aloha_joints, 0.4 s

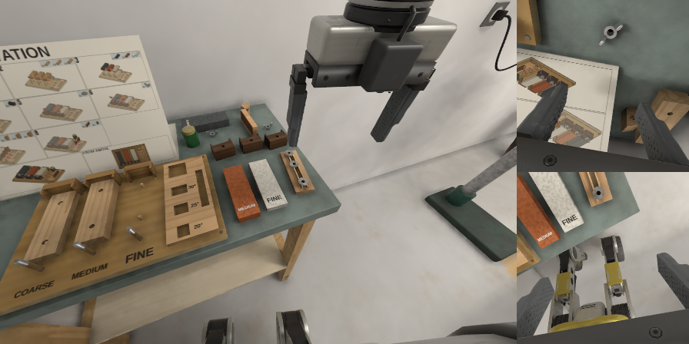R joints 116 42 -82 120 -60 101 -98, 316 -131 224, 0 0 -100, 0 -100 0, 110. L joints 117 96 -108 93 -95 78 9, 399 566 100, 35 6 -93, -20 98 -1, 72. Torso joints 389. Base. Head -5 48. Camera 118 -7 379, 66 -6 -75, -9 -100 0
[2.041, 1.675, -1.886, 1.624, -1.657, 1.361, 0.156, 0.66, 2.018, 0.730, -1.431, 2.087, -1.055, 1.770, -1.706, 1.00, 0.389, 0.000, 0.000, 0.000, -0.087, 0.843]

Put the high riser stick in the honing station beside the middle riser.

[2.115, 1.656, -1.993, 1.322, -1.599, 1.218, -0.083, 0.69, 2.015, 0.731, -1.434, 2.091, -1.059, 1.766, -1.705, 1.00, 0.391, 0.000, 0.000, 0.000, -0.087, 0.843]
